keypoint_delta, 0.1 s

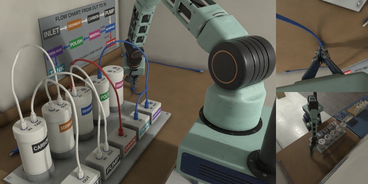R -15 603 1194, -1 84 54, -100 -2 2, 0. Base. Camera 626, 0 48 88, 100 -1 0

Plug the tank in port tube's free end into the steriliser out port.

R500502501505500500496500500 B500500500
